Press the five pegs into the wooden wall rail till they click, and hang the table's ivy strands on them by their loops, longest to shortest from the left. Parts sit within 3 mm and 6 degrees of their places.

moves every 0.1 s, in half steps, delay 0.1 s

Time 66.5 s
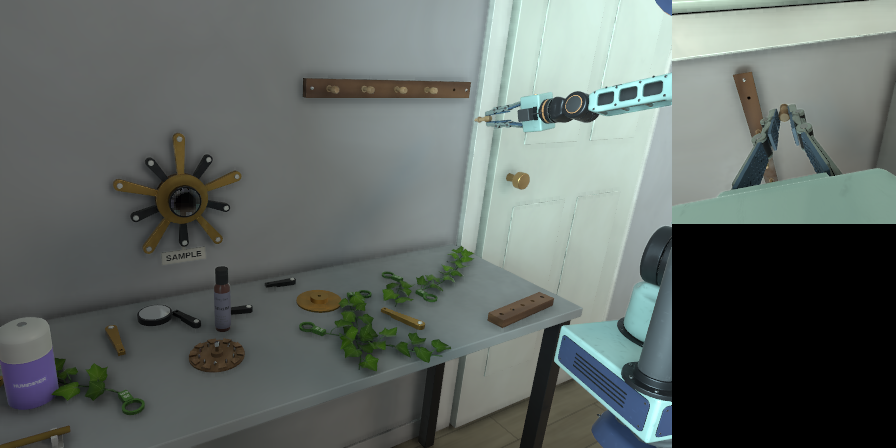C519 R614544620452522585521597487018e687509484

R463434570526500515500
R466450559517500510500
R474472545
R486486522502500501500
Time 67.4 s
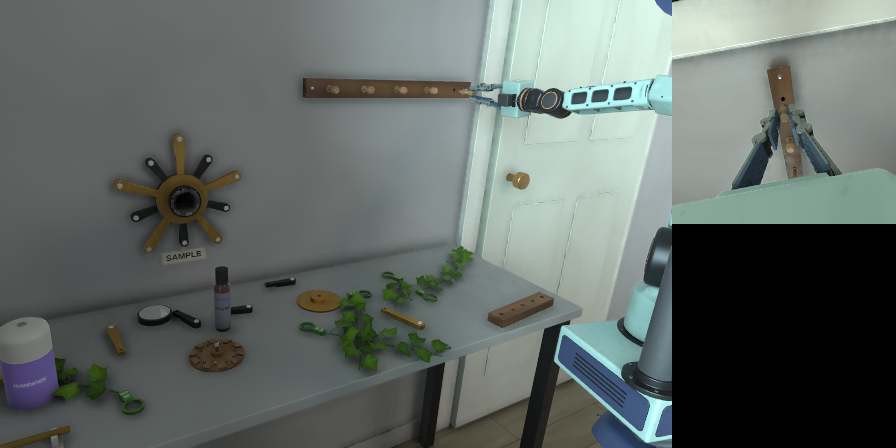C519 R604529637450500587510599505018e682518500

hold
R496498515
R491498528
R489500534500502500500
R487500530
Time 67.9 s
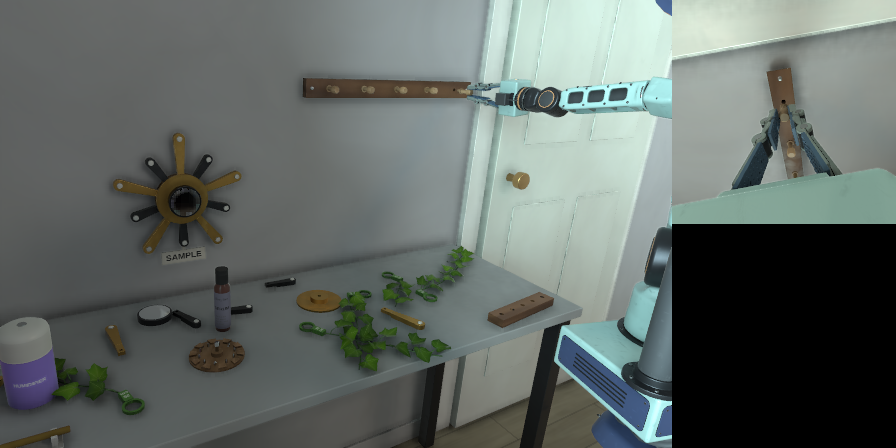C519 R603529642450501587510599505018e681519503

R489498522
R491498516
R492500514
R491500516
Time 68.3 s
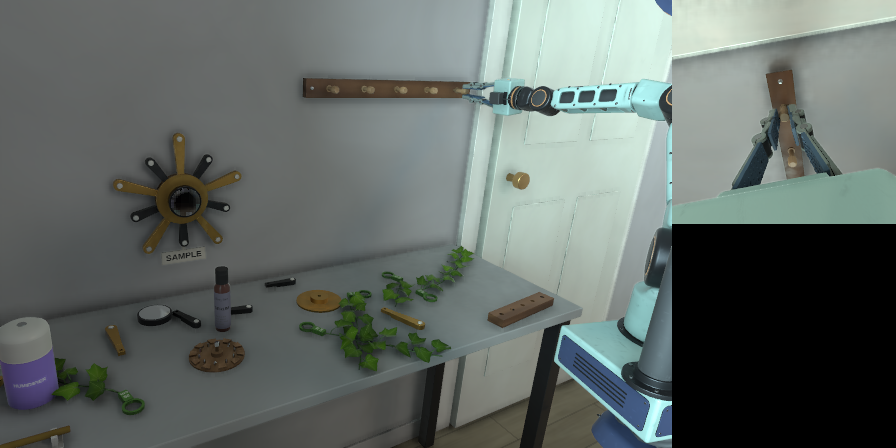C519 R601529646451501587510599505018e677522507

hold
hold
hold
R493502510
R489504514
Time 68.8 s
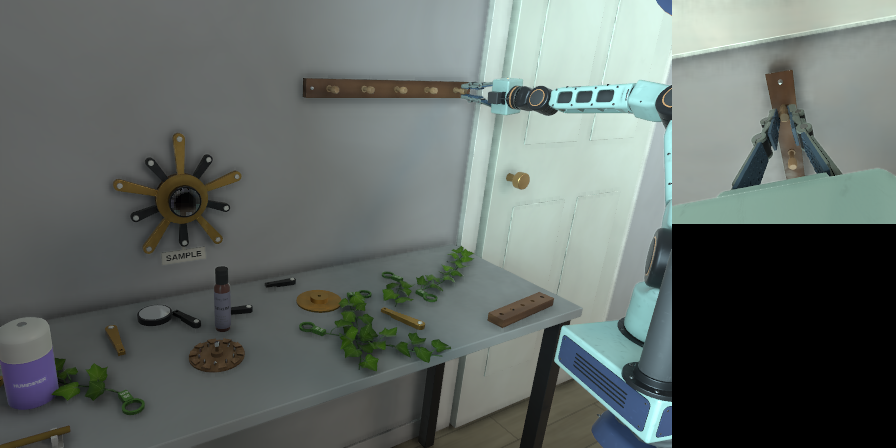C519 R600529647451501587510599505018e676523509

R485506516
R484508518
R485508516
R488506516
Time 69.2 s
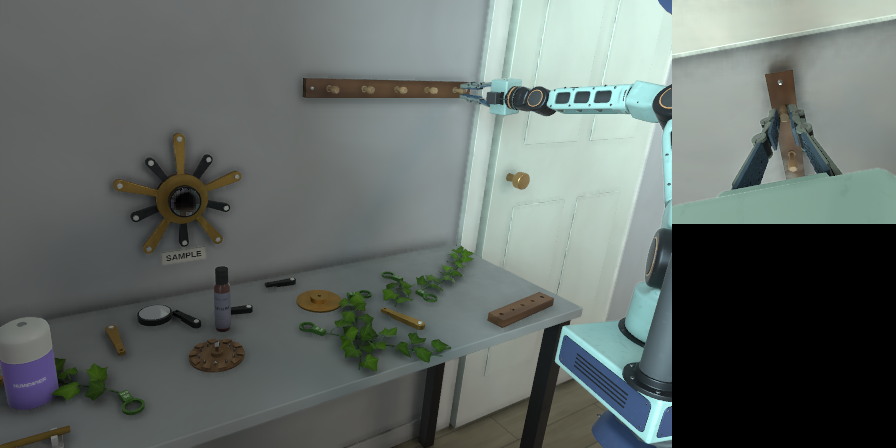C519 R599529648451500587510599506018e674523510

hold
hold
R493504510
R499500504
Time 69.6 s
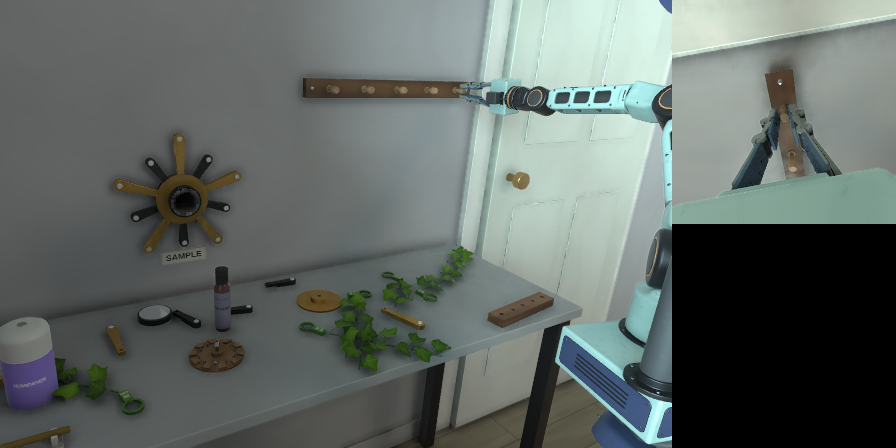C519 R599529648451500587510599505018e674524510

R501500498
R502500497
R502500497
hold
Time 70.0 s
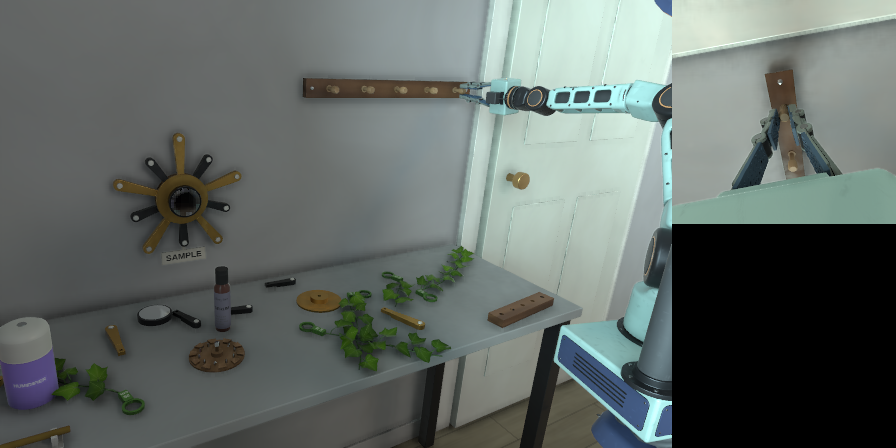C519 R599529648451500587510599505018e675523509

hold
R502500497500500500516
hold
hold
hold
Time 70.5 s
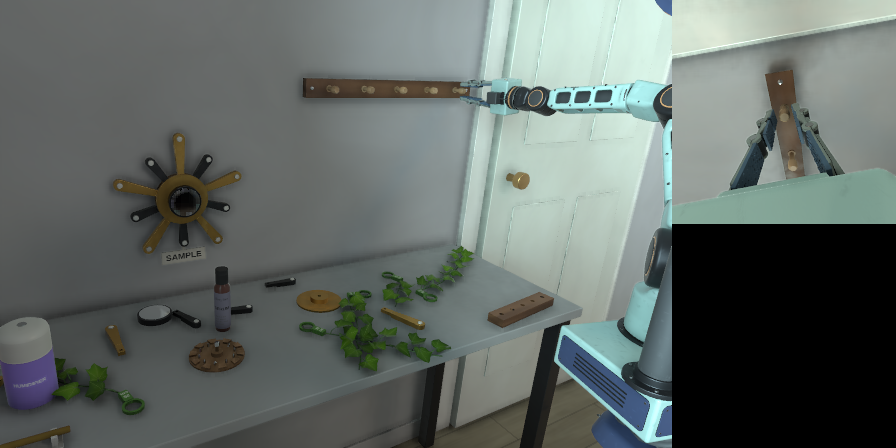C519 R600529648451500587510599505034e675523509

R507502488
R516506465
R515518444500498493500e528474459
R500544433498498483500e514464451
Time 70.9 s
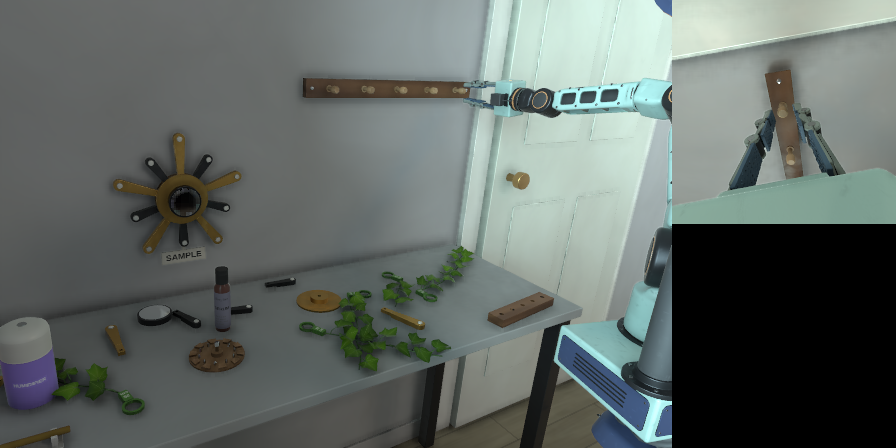C519 R601529644451500587510599505034e677520506

R488562436495498474500
R480562447495496466500
R478558456495494464500
R477560460493492462500
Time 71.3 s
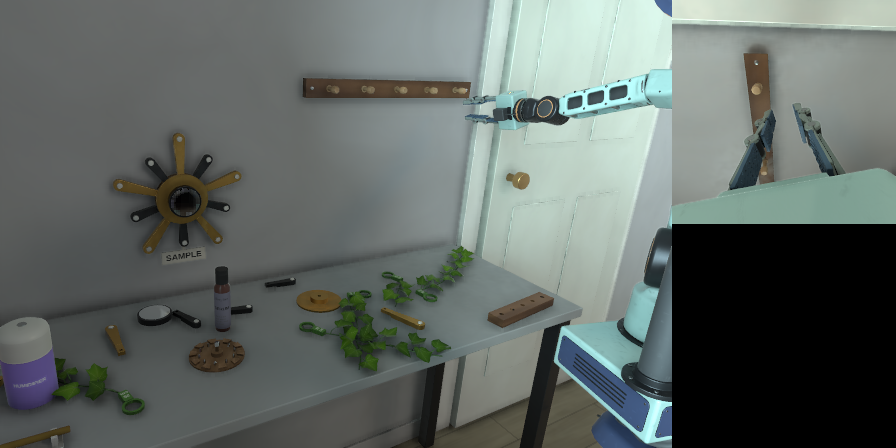C519 R599542630450513586531595504034e677512496

R476560462493492462500
R475558464494492465500
R472558464494490465494
R472558467494490465500
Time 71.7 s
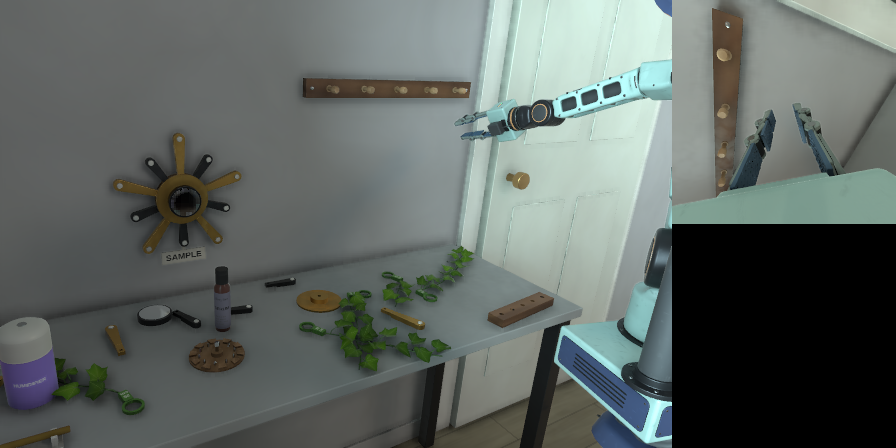C519 R594555621451530582555583503034e669506491

R472558467494488465500
R472558467492486467500
R472560467492486467500
R471560468494484468500
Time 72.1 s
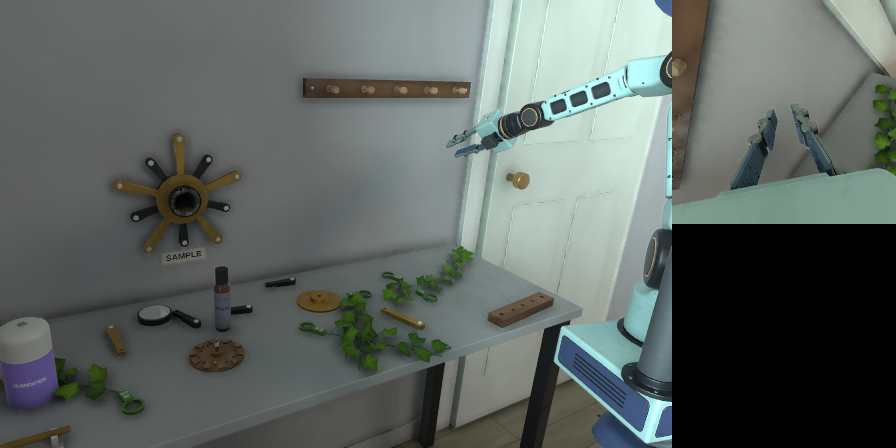C519 R588568614453547575575566506028e663504490

R470558467494482468500
R474560468491482468500
R470558467491482468500
R470558467493482470500e474508518
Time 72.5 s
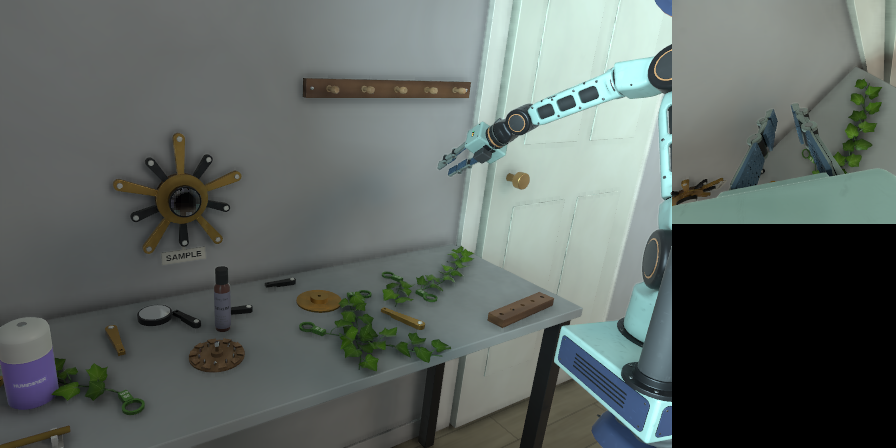C519 R582580607456560567586549513028e658505492

R471560468492480471500e477510520
R471560468490478473500
R473560470490476473500
R471560468490476473500
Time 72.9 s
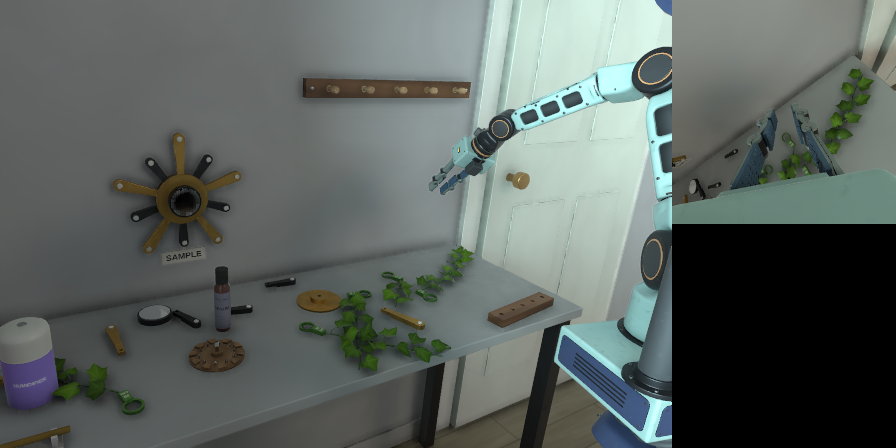C519 R575594599462574555592528526028e654507497

R471560468490476473500
R471560468491476476500
R473560472490474477500
R475560474490474477500
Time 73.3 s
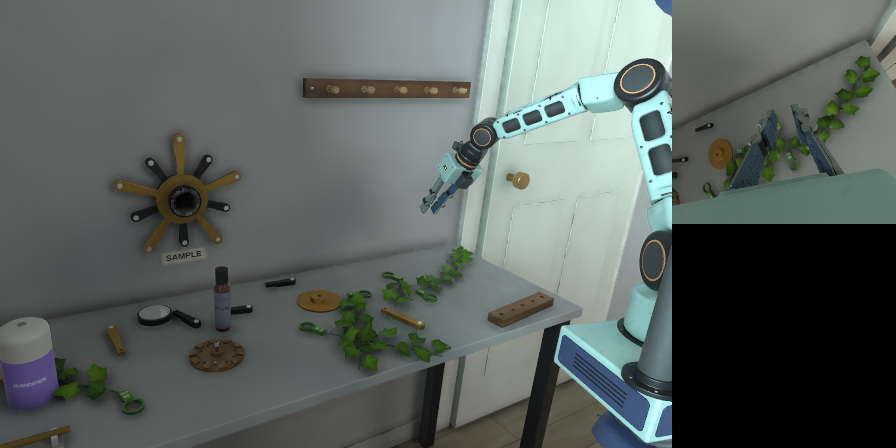C519 R569608592468585543590512542028e650513504

R473562472488472479500
R472564474488472479500
R475564476487474480500
R475564476487472480500
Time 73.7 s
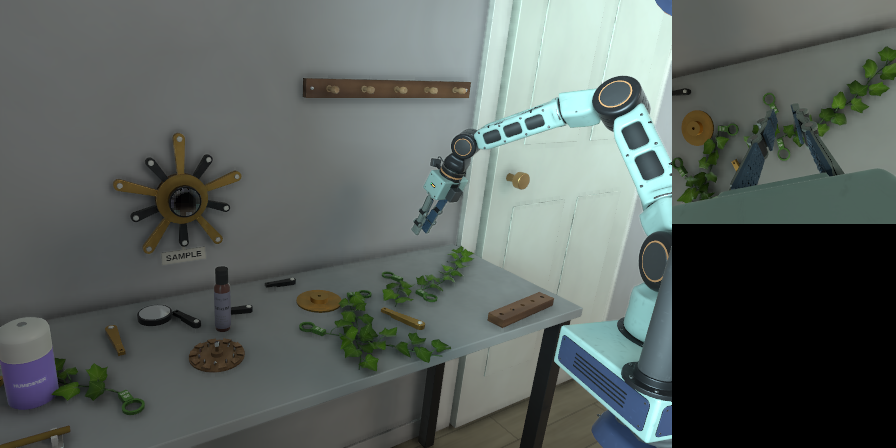C519 R563622587475593529580503560028e645522513

R474568481488472483500
R473578482488474486500
R478578489491480488500
R484564498495488494500
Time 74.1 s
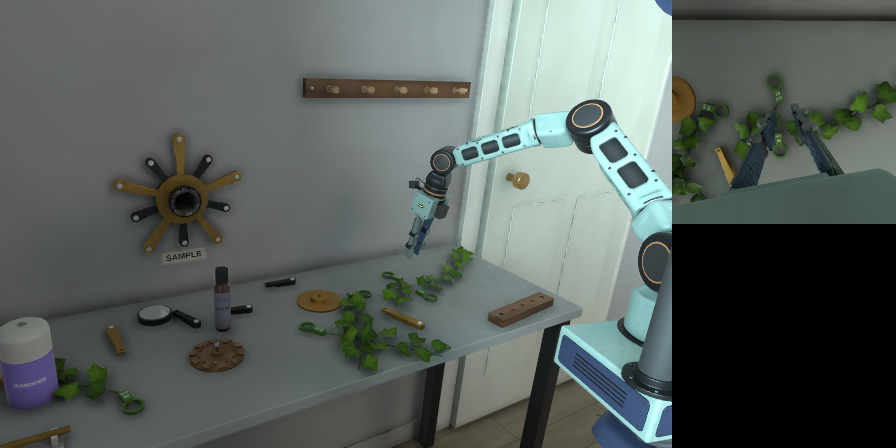C519 R558638582483597515567500575028e637535522

R492542501
hold
R500502500
hold
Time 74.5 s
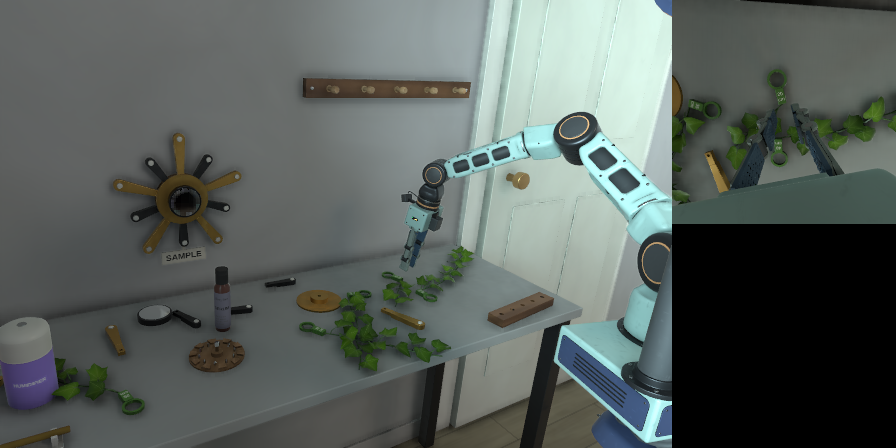C519 R556646582484598513564500577028e633542525

hold
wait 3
R488514509
R478526516500502500500
R476538519
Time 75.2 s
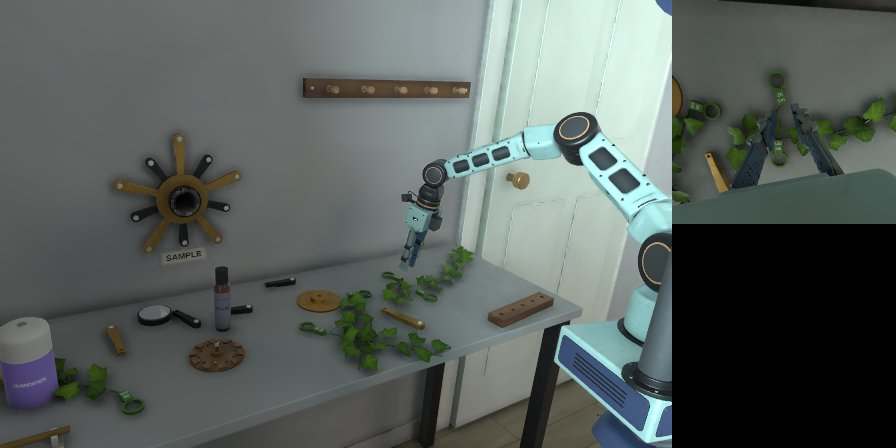C519 R556646583484598514564500577028e632544526

R478538516500502500500
R486534512
R492526507
R498514503
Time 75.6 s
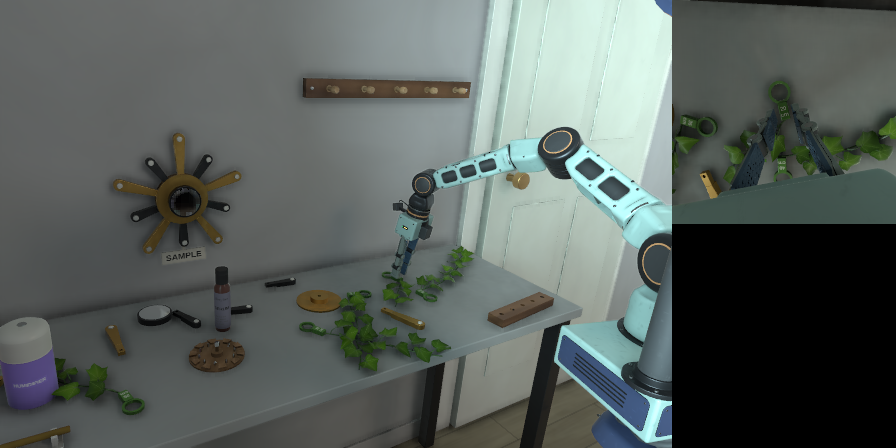C519 R550654586485598513565500576028e626552528

hold
R500500500
R500500500500500500486
hold
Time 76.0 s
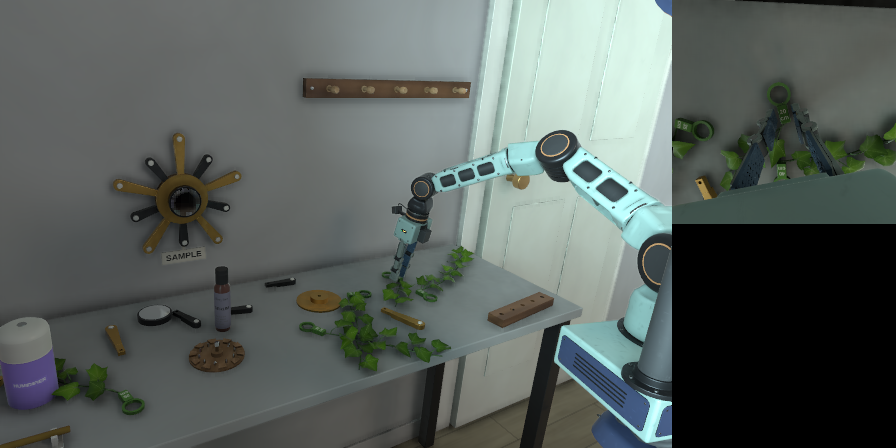C519 R550656587484598513565500576028e626553528

R500500500
hold
hold
hold
R502480497500500500496
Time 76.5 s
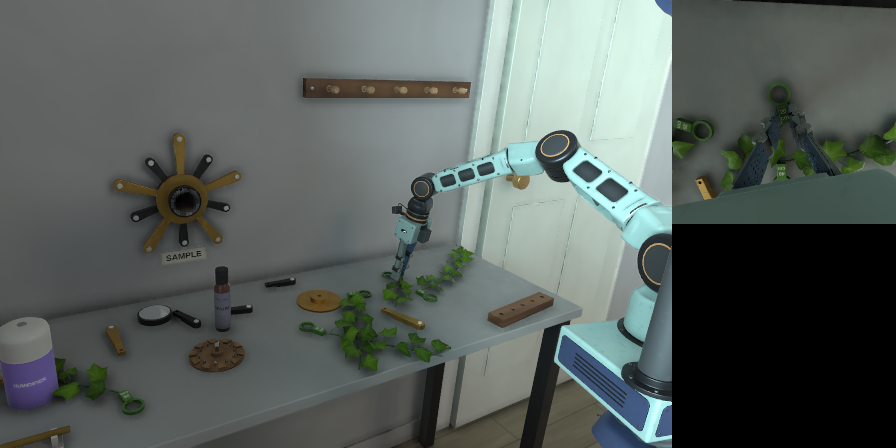C519 R550656587484598513565500576017e626553528

R506458495
R513432492503502502500
R518414493508504506500
R522402497517504510500
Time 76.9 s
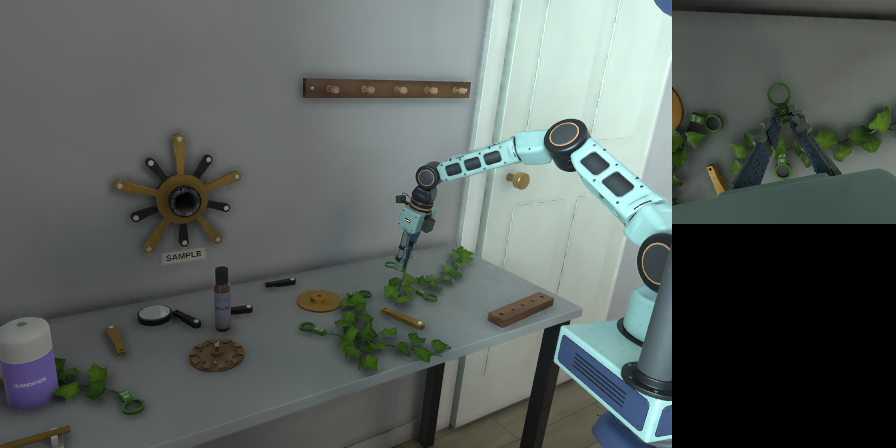C519 R552645586483597516566499575017e629547526

R528400503525506516500
R531402508528508519500
R535406514527508520500
R537408518529506522500
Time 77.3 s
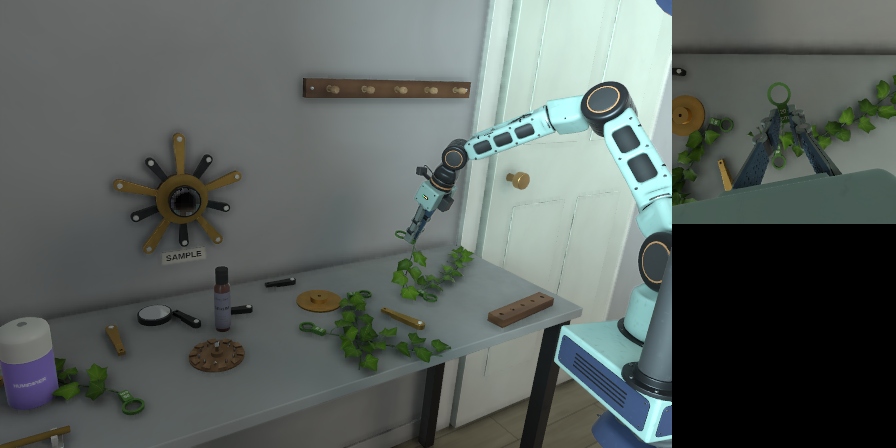C519 R558623587472589535570494571017e640525515

R540410523529506522500
R541412528529508522500
R542414534529508522500
R542426531526506519500
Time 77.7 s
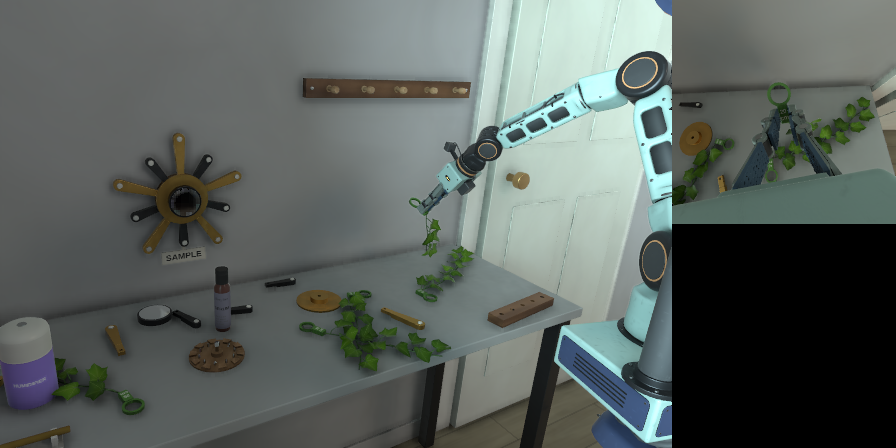C519 R567603593461573556576491565017e648510500

R538436529522504517500
R537438530522504517500
R542430537526506519500
R548418546528506523500
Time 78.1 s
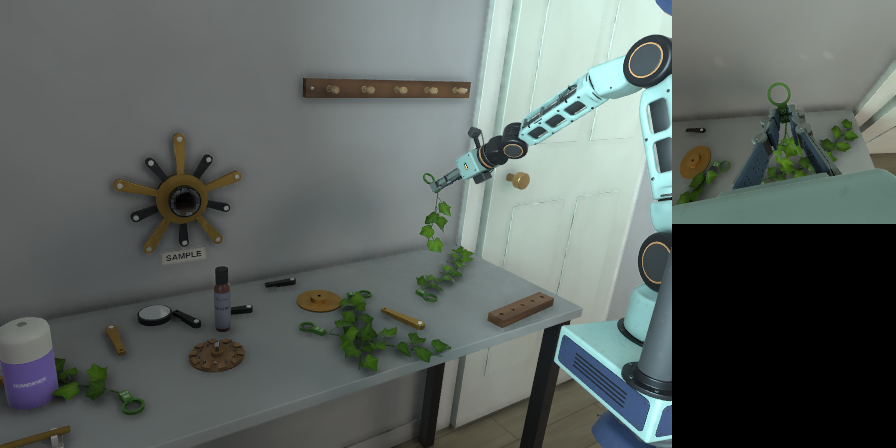C519 R576589599454556569579491561017e643502487

R559420552530508523500
R562422554530506523500
R556424552529506524500
R553426552529506524500
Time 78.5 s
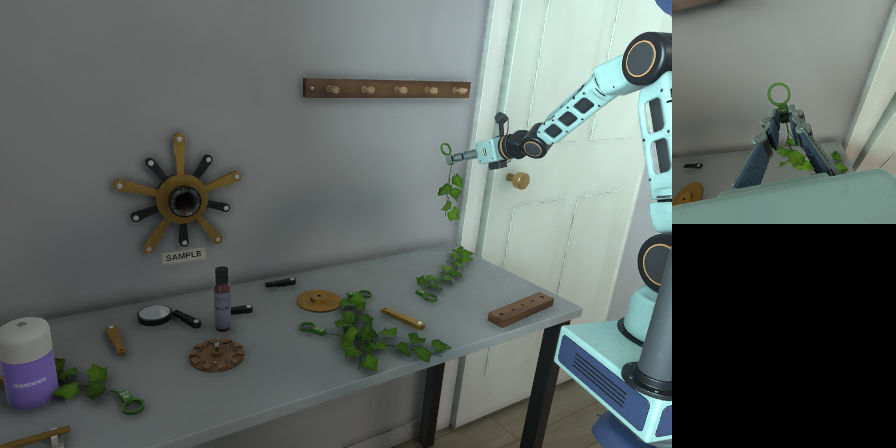C519 R586573609450534579582492556017e640500482

R553428552529504524500
R550426553529502524500
R548426556529504524500e516522542
R543426560529504524500
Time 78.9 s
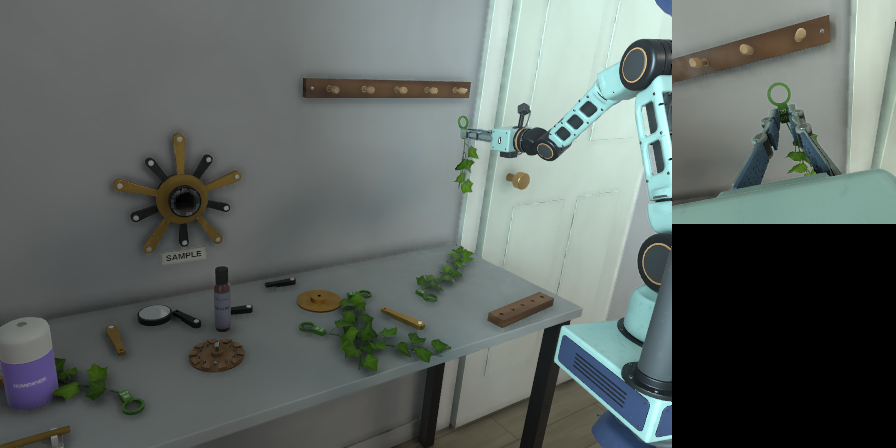C519 R599555622448503586585496552017e642502487

R536426565526502522500
R525434564521502518500
R506452555513502510500
R494470541506502505500
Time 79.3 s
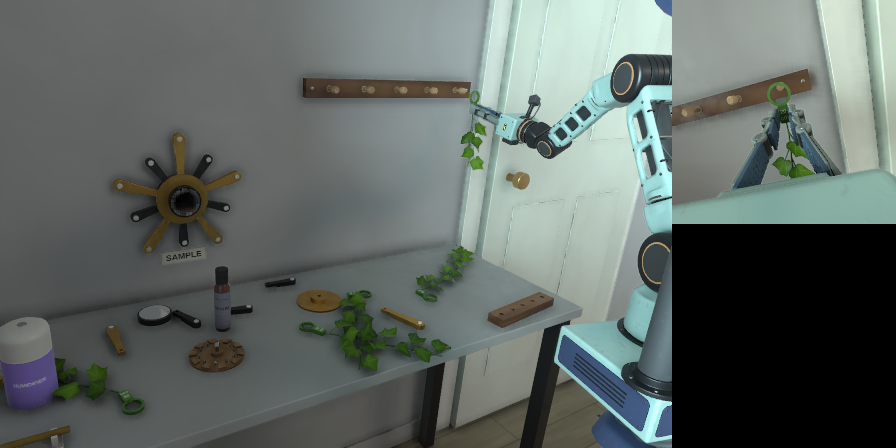C519 R606540635451481585587500550017e644509498

R493488520
hold
R498500499
hold
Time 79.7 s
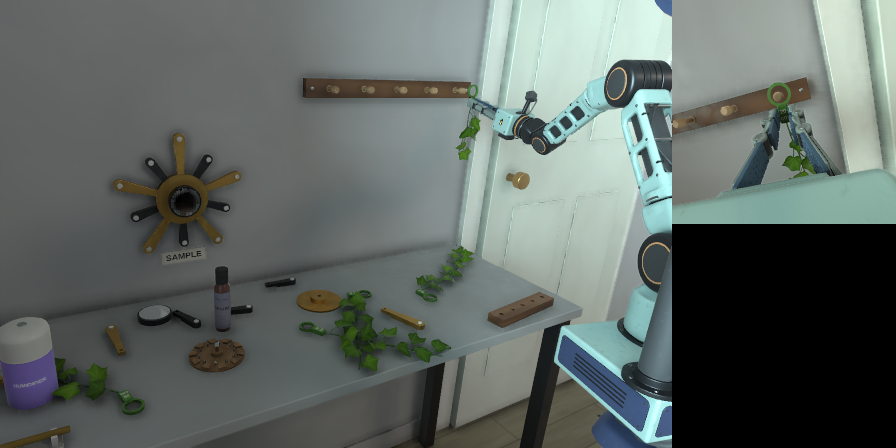C519 R605537639452479585587500549017e644511501

hold
hold
hold
hold
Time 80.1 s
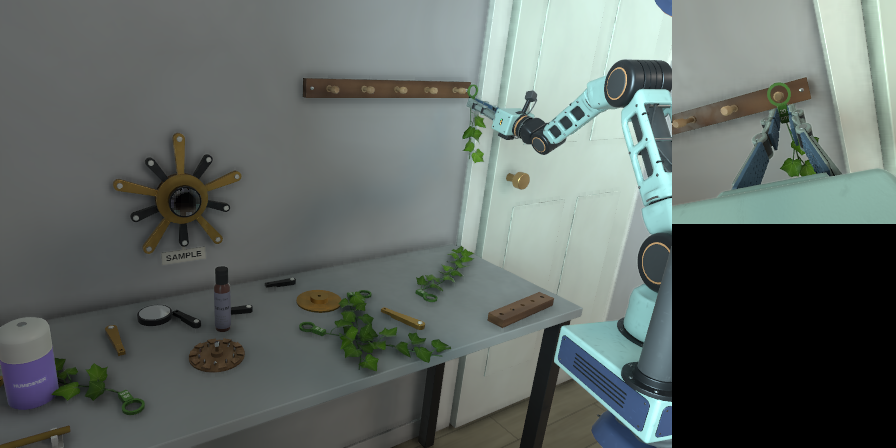C519 R605537639452479585587500549017e644511501

hold
hold
hold
hold
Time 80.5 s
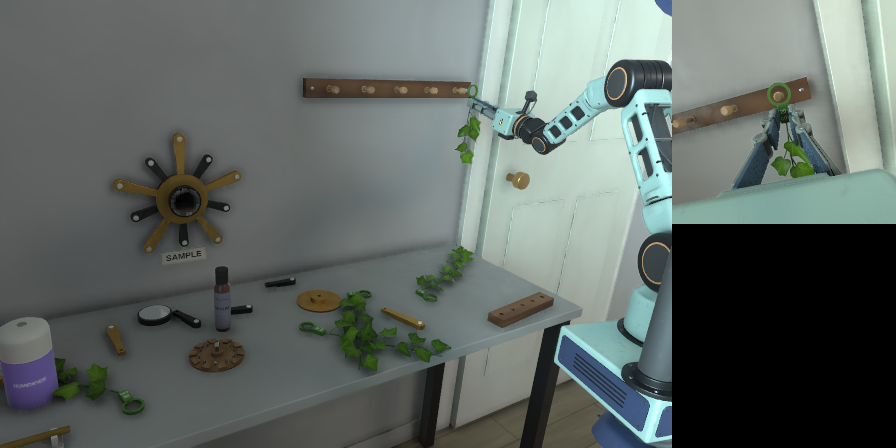C519 R605537639452479585587500550017e644511501

hold
hold
hold
hold
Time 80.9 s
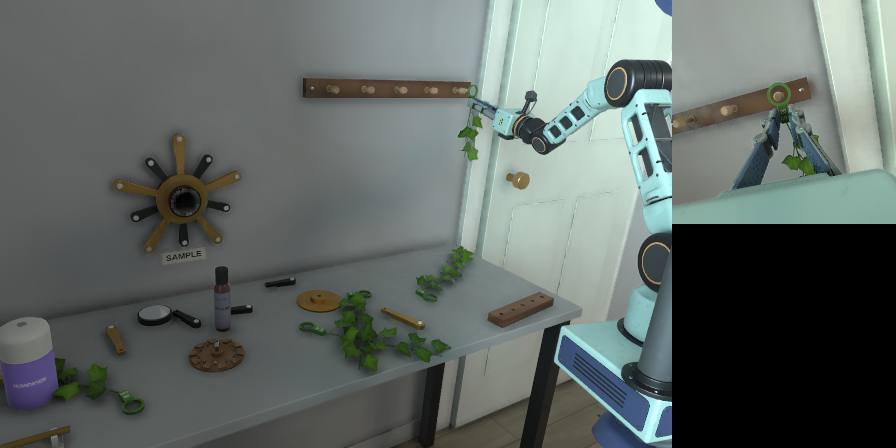C519 R605537639452479585587500550017e644511501

hold
R489502512
R479504522
R476506529
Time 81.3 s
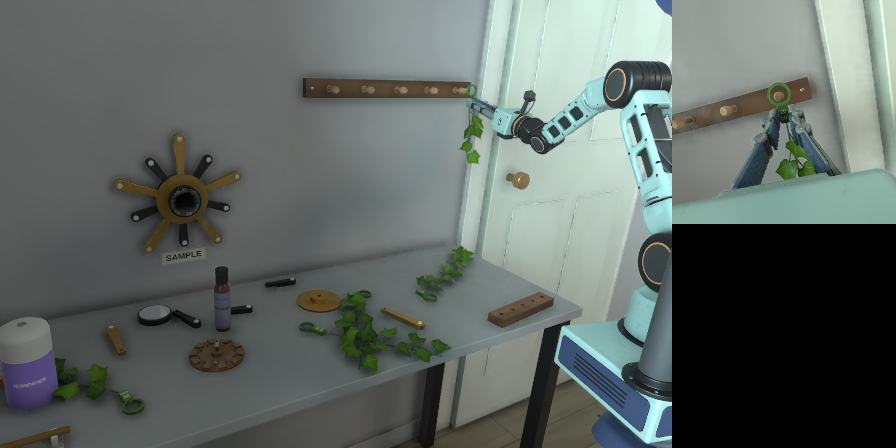C519 R604537641451479585587500550017e643512502

R477504530
R480502530
R483502530
R485504526
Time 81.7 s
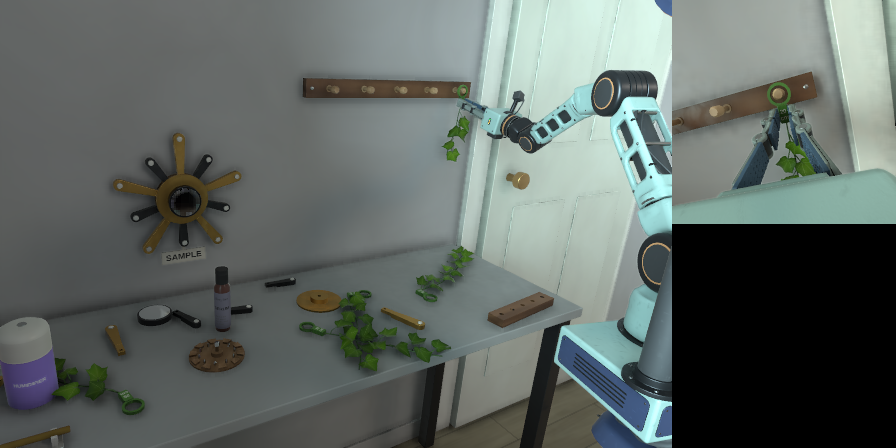C519 R599538648451479585587500550017e641516507

R487508520
R492510514
R497512508
hold
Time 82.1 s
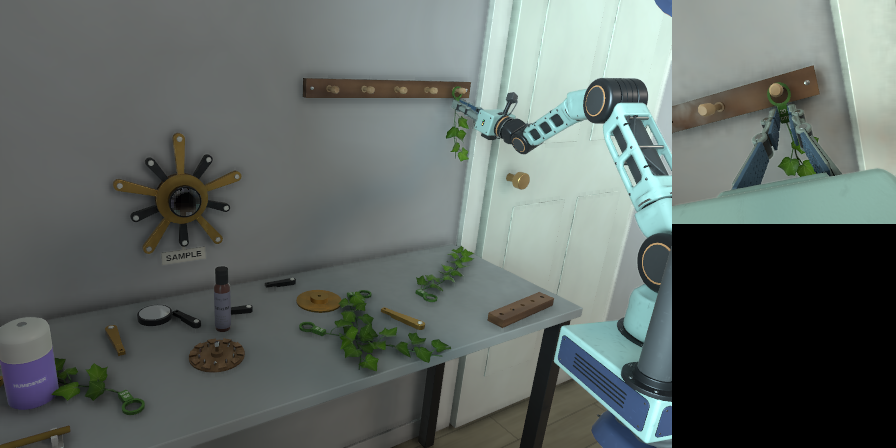C519 R596540652451479585587500550017e640520511

R500502500
hold
hold
hold
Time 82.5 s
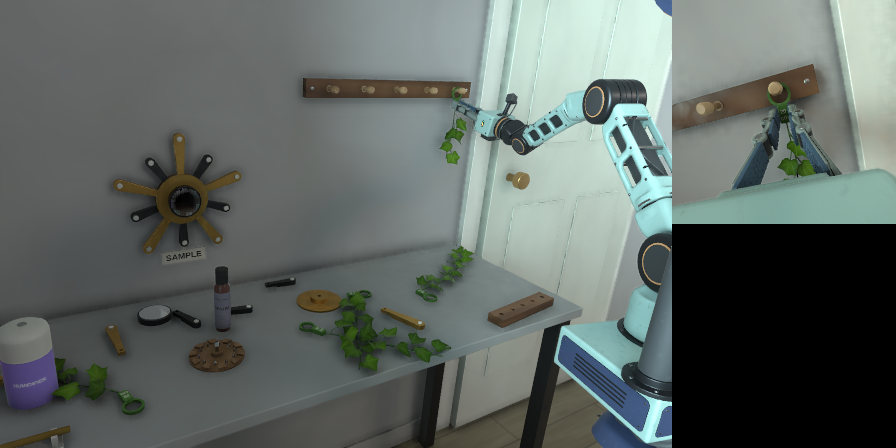C519 R596540652452479585587500550017e639521511

hold
R500504500
hold
hold
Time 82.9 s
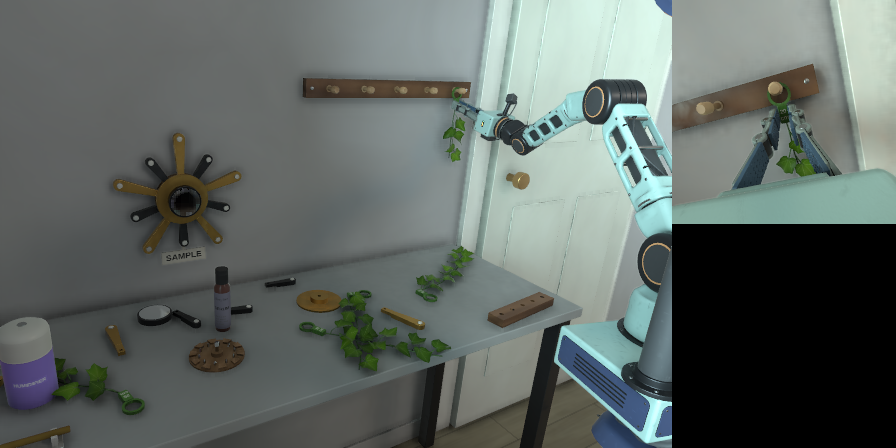C519 R596541652452479585587500550017e639521511

hold
hold
hold
hold
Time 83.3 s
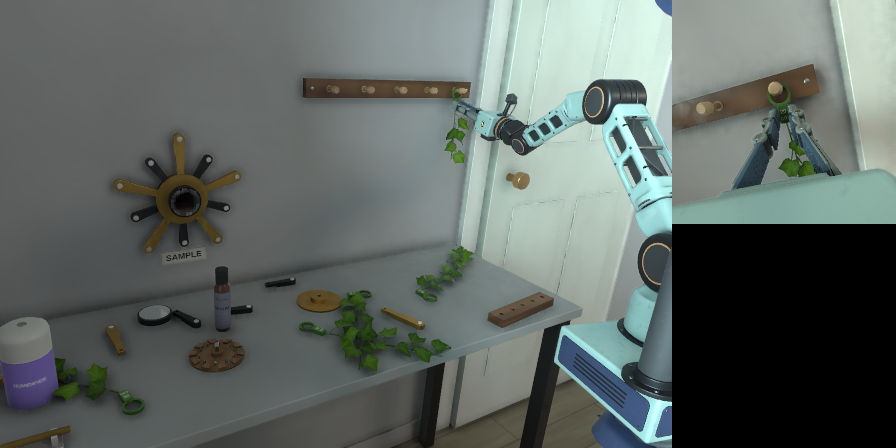C519 R596541652452479585587500550017e639521511

hold
hold
hold
hold
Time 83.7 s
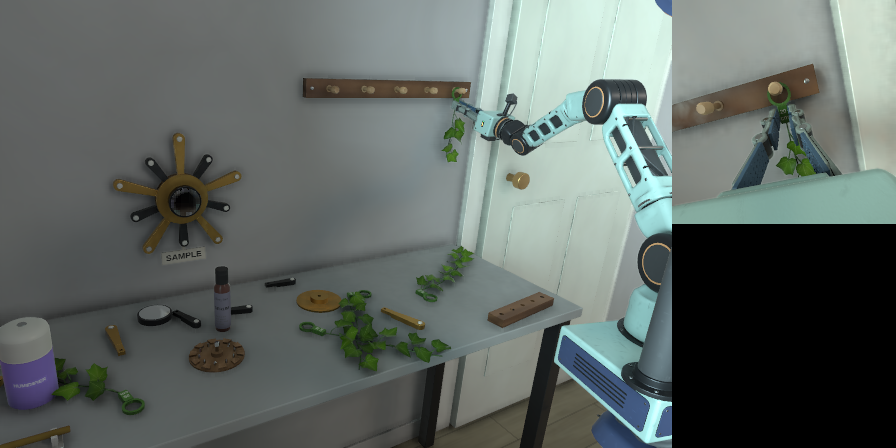C519 R596541652452479585587500550017e639521511

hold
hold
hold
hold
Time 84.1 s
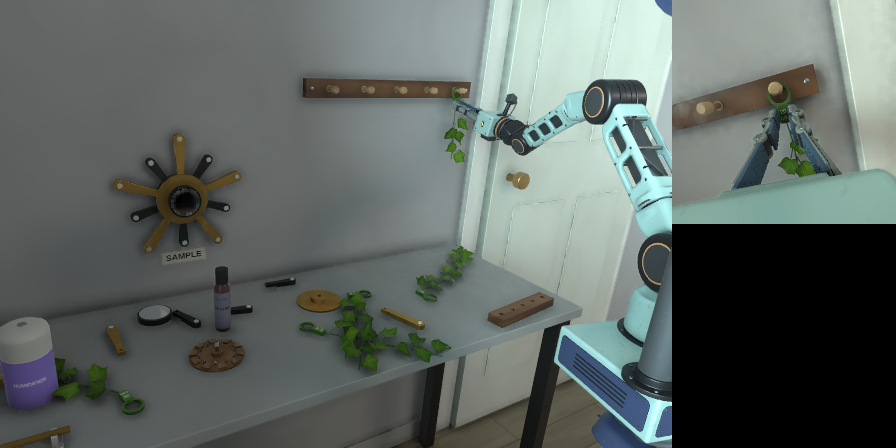C519 R596541652452479585587500550017e639521511

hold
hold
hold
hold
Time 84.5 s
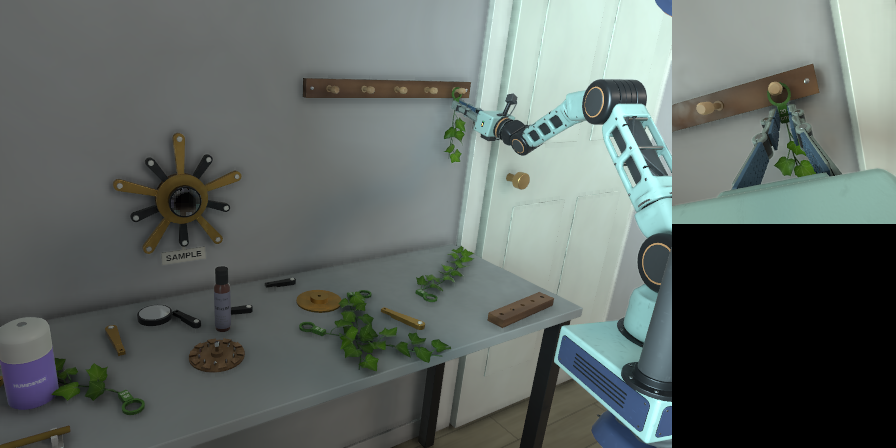C519 R596541652452479585587500550017e639521511

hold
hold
R500504500498500499525
hold
hold
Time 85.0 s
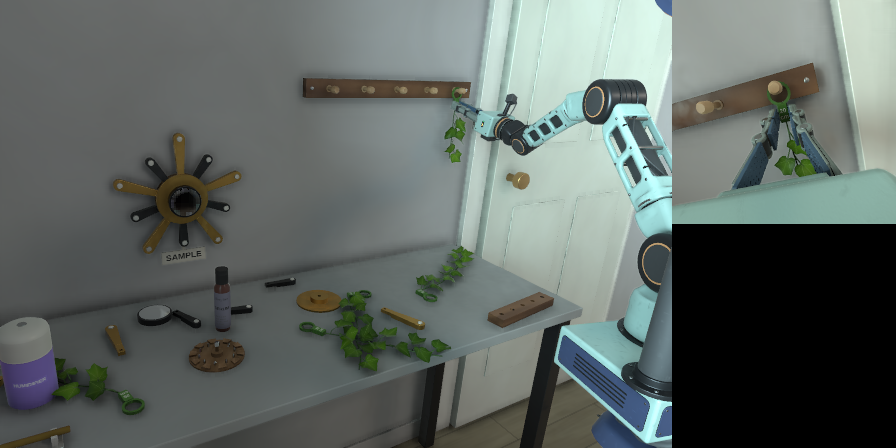C519 R596541652452479585587500550019e639521511

hold
hold
hold
R507500488
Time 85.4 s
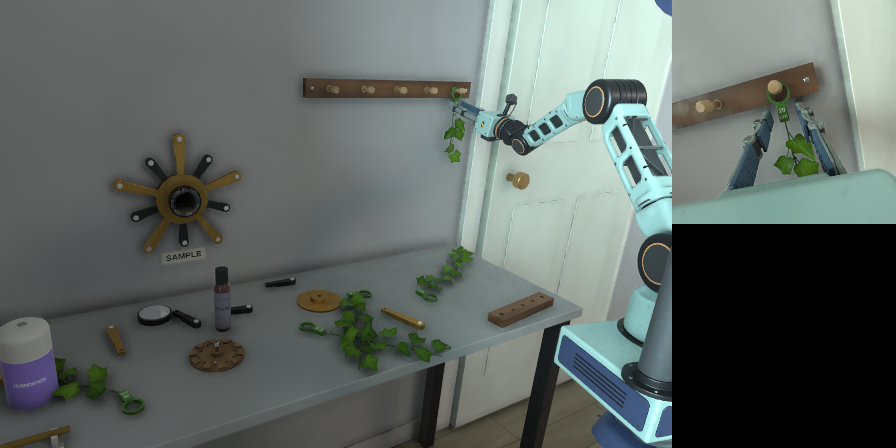C519 R596541652451480585587500550042e639521511

R521500466
R526506442498498503500
R520524423491496506500
R508538423480496510500e517456450
